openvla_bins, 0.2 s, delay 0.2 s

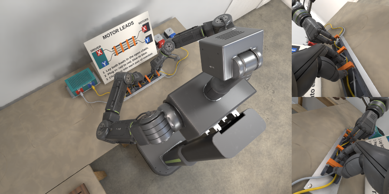R 70 -160 1224, 1 47 88, -81 52 -26, 7, tips 13 28 105, 20 48 106, 5 48 106, -8 35 47, -18 35 43. L -45 -86 1189, -4 34 94, -78 58 -24, 7, tips 12 -28 104, 20 -48 105, 6 -49 105, -8 -36 47, -18 -34 43. Base. Camera 1133, 6 -35 -94

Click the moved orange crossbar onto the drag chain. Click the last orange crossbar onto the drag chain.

127 129 132 128 128 128 0 128 128 128 128 128 128 128 128 128 128 128 128 128 128 128 128 130 131 128 128 128 0 128 128 128 128 128 128 128 128 128 128 128 128 128 128 128 128 128 128
